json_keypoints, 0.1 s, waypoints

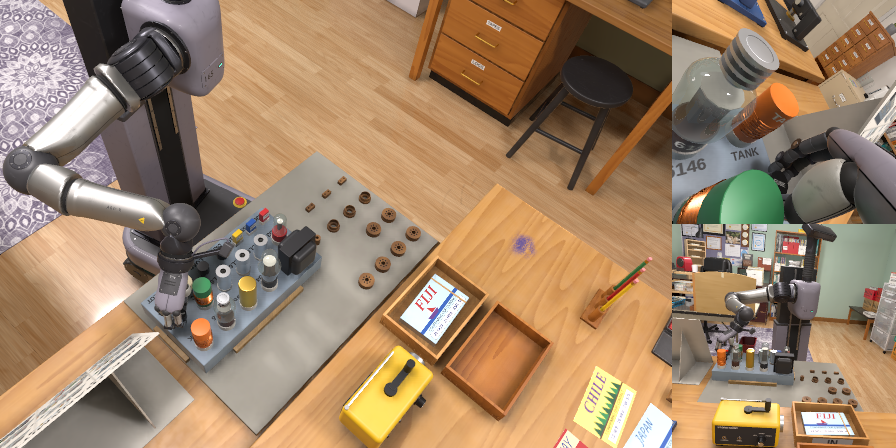R 351 -480 93, 0 0 -100, 26 -96 0, 16, tips 11 25 105, 20 53 105, 5 53 105, -8 34 49. Base. Camera 723 -790 1089, -17 54 -82, 89 44 11
{"arm": {"points": [350.3, -479.6, 213.4, 346.0, -462.7, 93.4, 355.3, -497.1, 93.5], "thumb": [11.2, 25.0, 104.8], "index": [19.9, 53.3, 105.2], "middle": [5.2, 53.4, 105.2], "ring": [-8.1, 34.0, 49.2]}, "base": [0.0, 0.0, 0.000]}

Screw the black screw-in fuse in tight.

{"arm": {"points": [350.5, -480.5, 213.8, 347.9, -470.3, 93.8, 352.8, -491.2, 93.8], "thumb": [12.1, 30.2, 103.7], "index": [19.9, 51.3, 104.1], "middle": [5.2, 51.4, 104.2], "ring": [-8.1, 34.0, 50.7]}, "base": [0.1, -0.1, 0.000]}
